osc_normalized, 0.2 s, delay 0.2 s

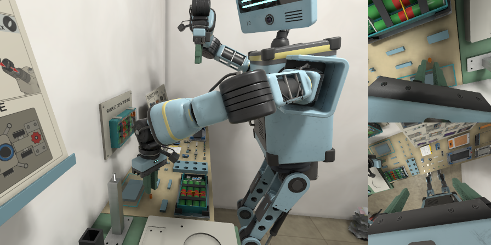R 365 21 445, 0 0 -100, 0 -100 0, 110. L 475 386 41, 0 0 -100, 47 88 0, 18. Base. Camera 299 942 458, 12 -94 -31, -99 -14 3

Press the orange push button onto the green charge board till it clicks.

[0.000, 0.000, 0.000, 0.000, 0.000, 0.000, -1.00, 0.000, 0.000, 0.000, 0.000, 0.000, 0.000, 0.67, 0.000, 0.000, 0.000]
